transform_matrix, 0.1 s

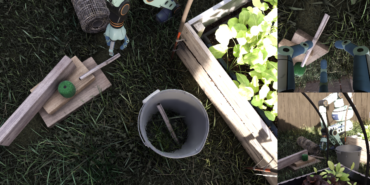R 398 187 154, 27 16 -95, -24 97 9, 59, tips 0 -37 147, 33 19 146, -32 19 147. Camera 592 717 1222, -16 -24 -96, -85 53 0
matrix: -0.932 -0.241 0.272 0.398 -0.204 0.966 0.156 0.187 -0.300 0.090 -0.950 0.154; gripper: 0.059; thumb: 0.000 -0.037 0.147; index: 0.033 0.019 0.146; middle: -0.032 0.019 0.147

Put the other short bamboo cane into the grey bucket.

matrix: -0.945 -0.217 0.247 0.399 -0.188 0.973 0.134 0.175 -0.269 0.080 -0.960 0.114; middle: -0.032 0.019 0.146
